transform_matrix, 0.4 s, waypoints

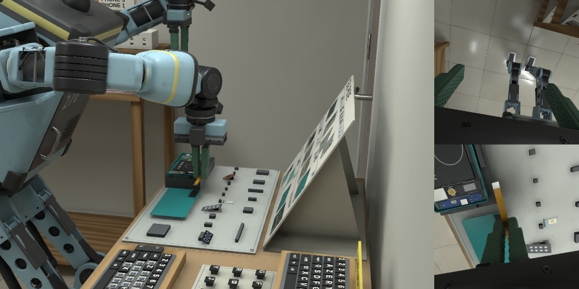R 483 -229 909, 0 0 -100, 100 -1 0, 7. L 329 231 1105, 0 0 -100, 0 -100 0, 110. Base. Camera 756 -1616 1405, -16 94 -29, 98 17 1
right matrix: 0.013 1.000 0.004 0.483 1.000 -0.013 -0.004 -0.229 -0.004 0.005 -1.000 0.909; gripper: 0.007
left matrix: 1.000 0.000 -0.001 0.329 0.000 -1.000 0.001 0.231 -0.001 -0.001 -1.000 1.105; gripper: 0.110
base: 0.000 0.000 0.000

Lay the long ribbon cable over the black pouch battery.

right matrix: 0.006 1.000 0.003 0.433 1.000 -0.006 -0.003 -0.148 -0.003 0.003 -1.000 0.908; gripper: 0.006
left matrix: 1.000 0.000 -0.001 0.329 0.000 -1.000 0.000 0.231 -0.001 0.000 -1.000 1.105
